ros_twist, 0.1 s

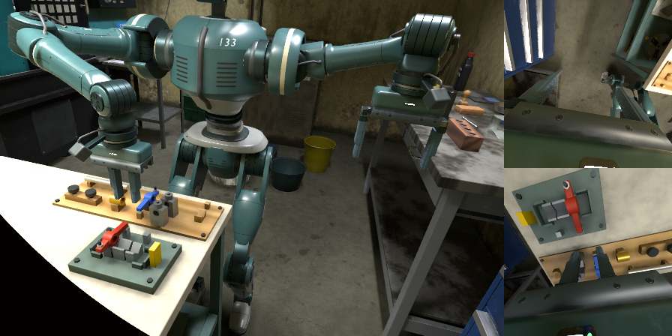R 458 -39 107, 0 1 -100, 1 -100 0, 30. L 357 468 251, 0 0 -100, 0 -100 0, 110. Base. Camera 936 335 488, -86 -19 -47, -26 96 7

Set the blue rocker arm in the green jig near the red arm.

right_twist: {linear: {x: -0.206, y: -0.020, z: -0.025}, angular: {x: 0.00, y: 0.00, z: 0.00}}
right_gripper: {position: 0.030}
left_twist: {linear: {x: 0.000, y: 0.000, z: 0.000}, angular: {x: 0.00, y: 0.00, z: 0.00}}
left_gripper: {position: 0.110}
cmd_vel: {linear: {x: 0.000, y: 0.000}, angular: {z: 0.00}}
